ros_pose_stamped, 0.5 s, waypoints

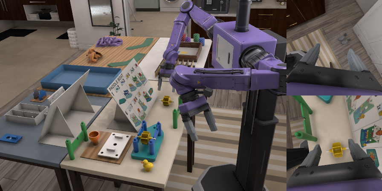R 383 -228 120, 26 45 -86, 87 -48 1, 80. L 407 498 334, -23 52 -82, 91 42 1, 80. Base. Camera 702 1268 963, -10 -86 -50, -99 16 -7
right_pose: {position: {x: 0.3832, y: -0.2278, z: 0.1200}, orientation: {x: -0.830, y: -0.489, z: -0.233, w: 0.134}}
right_gripper: {position: 0.0799}
left_pose: {position: {x: 0.4075, y: 0.4977, z: 0.3344}, orientation: {x: -0.515, y: -0.804, z: -0.163, w: 0.250}}
left_gripper: {position: 0.0804}
base: {forward: 0.0000, left: 0.0000, turn_left: 0.000}

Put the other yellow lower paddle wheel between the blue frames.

right_pose: {position: {x: 0.3639, y: -0.2623, z: 0.0938}, orientation: {x: -0.832, y: -0.490, z: -0.224, w: 0.131}}
left_pose: {position: {x: 0.4079, y: 0.4983, z: 0.3340}, orientation: {x: -0.515, y: -0.803, z: -0.164, w: 0.249}}
base: {forward: 0.0001, left: 0.0000, turn_left: 0.000}
